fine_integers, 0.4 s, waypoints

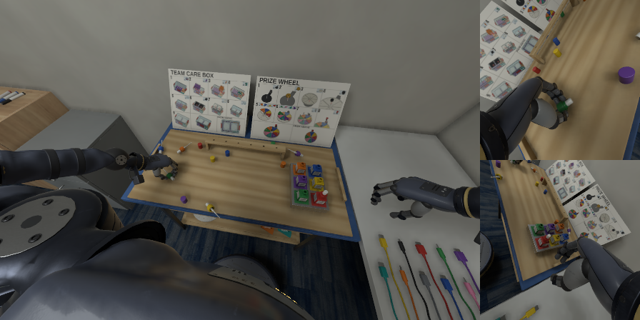R 430 -280 193, 0 0 -100, 57 82 0, 32, tips 15 23 124, 24 70 125, 6 70 125, -10 41 66, -21 39 60. L 341 459 29, 0 1 -100, -91 41 0, 19, tips 16 -31 123, 24 -65 125, 7 -65 125, -10 -41 57, -22 -41 52. Base. Head 23 53. Camera 119 29 625, 56 24 -79, 39 -92 0
42997,-27964,19257,-9463,-29951,12,3202,1459,2312,12433,2413,7038,12539,623,6990,12535,-980,4051,6598,-2123,3914,5956,34137,45900,2871,-17083,26293,40,1949,1585,-3057,12348,2398,-6505,12480,675,-6508,12496,-980,-4116,5678,-2151,-4086,5152,0,0,0,4004,9175

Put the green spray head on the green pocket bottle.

43154,-27518,19505,-9024,-30156,-77,3016,1466,2557,12434,2413,6793,12539,623,6748,12538,-989,4031,6564,-2103,3904,5960,34055,45864,3454,-17085,26293,41,507,1631,-4181,12015,2315,-5944,12328,640,-5844,12248,-987,-4132,5639,-2151,-4186,5052,1,2,-1,4001,9175
